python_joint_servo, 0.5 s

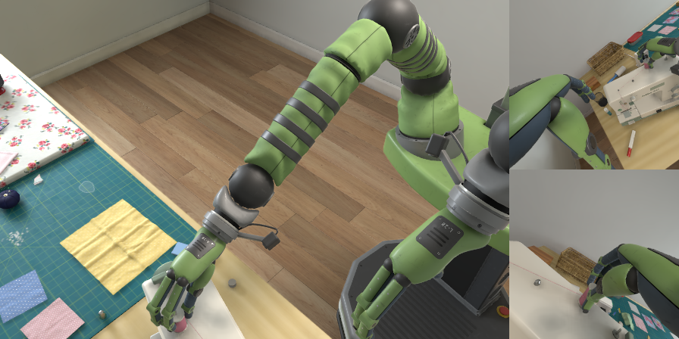R joints -34 53 -34 81 -25 -11 31, 875 -54 326, 45 10 -89, 86 19 47, 30, tips 15 21 147, 23 66 145, 6 67 144. L joints -18 14 -2 93 -37 45 30, 654 192 503, 0 0 -100, -100 0 0, 118, tips 15 27 141, 23 -110 144, 6 -110 144. Torso joints 528. Camera 973 336 1041, -39 -59 -70, -82 58 -3
right.servo_j([-0.588, 0.933, -0.599, 1.410, -0.444, -0.196, 0.537])
right.gripper.move(0.030)
right.move_thumb(0.015, 0.021, 0.147)
right.move_index(0.023, 0.066, 0.145)
right.move_middle(0.006, 0.067, 0.144)
left.servo_j([-0.313, 0.252, -0.036, 1.628, -0.642, 0.783, 0.516])
left.gripper.move(0.118)
left.move_thumb(0.015, 0.027, 0.141)
left.move_index(0.023, -0.110, 0.144)
left.move_middle(0.006, -0.110, 0.144)
torso.move(0.528)

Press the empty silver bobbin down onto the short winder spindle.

right.servo_j([-0.603, 0.747, -0.578, 1.549, -0.501, -0.161, 0.496])
right.gripper.move(0.036)
right.move_thumb(0.015, 0.017, 0.146)
right.move_index(0.023, 0.066, 0.143)
right.move_middle(0.006, 0.069, 0.144)
left.servo_j([-0.313, 0.251, -0.036, 1.629, -0.642, 0.783, 0.516])
